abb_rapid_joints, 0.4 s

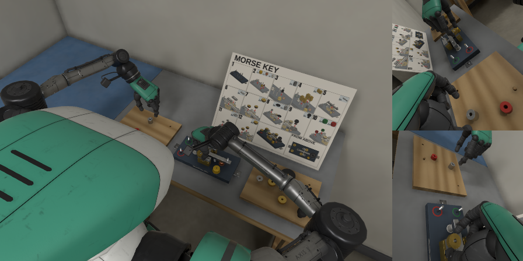R joints 78 39 -84 110 64 -55 20, 460 9 74, 0 0 -100, 60 80 0, 15, tips 15 27 124, 15 70 125, 7 44 70, -10 41 63, -21 40 57. L joints 88 51 -90 67 125 -76 -83, 541 268 78, 0 0 -100, 3 100 0, 32, tips 15 -15 124, 15 -79 126, 6 -44 74, -10 -40 66, -21 -39 59. Torso joints 281. Base. Camera -45 -220 849, 58 28 -77, 44 -90 1
T_ROB_R: MoveAbsJ [78.3,39.0,-83.7,109.9,64.2,-55.3,20.3], vmax, fine, tool0;
T_ROB_R: g_MoveTo 15.2;
T_ROB_R: Set_thumb [14.9,26.6,124.4];
T_ROB_R: Set_index [15.1,69.5,124.6];
T_ROB_R: Set_middle [6.7,44.2,70.1];
T_ROB_R: Set_ring [-9.8,41.1,62.7];
T_ROB_R: Set_little [-21.4,39.9,56.7];
T_ROB_L: MoveAbsJ [87.5,51.3,-90.0,66.8,125.0,-76.1,-83.1], vmax, fine, tool0;
T_ROB_L: g_MoveTo 32.0;
T_ROB_L: Set_thumb [15.1,-14.6,124.3];
T_ROB_L: Set_index [15.3,-79.5,125.5];
T_ROB_L: Set_middle [6.4,-43.8,74.3];
T_ROB_L: Set_ring [-10.4,-40.1,66.4];
T_ROB_L: Set_little [-21.0,-39.4,59.4];
Set_torso [281.3];
Set_base [0.0,0.0,0.0];

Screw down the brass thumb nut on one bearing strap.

T_ROB_R: g_MoveTo 6.0;
T_ROB_R: Set_thumb [-3.4,33.6,124.5];
T_ROB_R: Set_index [31.9,63.1,124.8];
T_ROB_R: Set_middle [6.7,44.1,69.3];
T_ROB_R: Set_little [-21.2,39.9,56.9];
T_ROB_L: g_MoveTo 32.4;
T_ROB_L: Set_thumb [14.9,-14.4,124.3];
T_ROB_L: Set_middle [6.4,-43.8,74.4];
T_ROB_L: Set_ring [-10.4,-40.1,65.9];
T_ROB_L: Set_little [-20.8,-39.4,59.4];
Set_base [0.0,0.2,0.0];
